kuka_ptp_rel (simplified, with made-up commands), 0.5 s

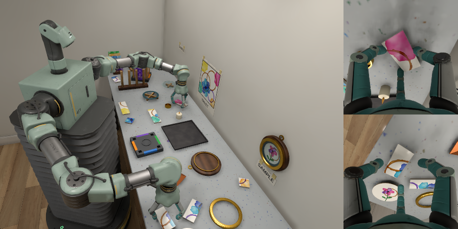R joints 80 42 -84 77 -131 107 139, 577 -301 57, 0 0 -100, 74 68 0, 84, tips 0 -50 147, 43 25 147, -43 25 147. L joints 73 64 -83 68 -122 95 33, 498 544 15, 0 0 -100, 52 85 0, 67, tips 0 39 147, 37 -22 146, -36 -22 147. Torso joints 329. Base. Camera 643 -789 876, -12 80 -59, 98 19 6

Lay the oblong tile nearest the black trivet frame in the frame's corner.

R: PTP_REL {A1 0.01, A2 0.02, A3 0.00, A4 0.05, A5 -0.01, A6 0.01, A7 0.03}
R: GRIP(84.9)
L: GRIP(49.4)
L: SET_thumb({thumb_x 0.0, thumb_y -9.1, thumb_z -1.4})
L: SET_index({index_x -9.0, index_y 5.8, index_z -1.1})
L: SET_middle({middle_x -1.6, middle_y -0.9, middle_z -1.7})
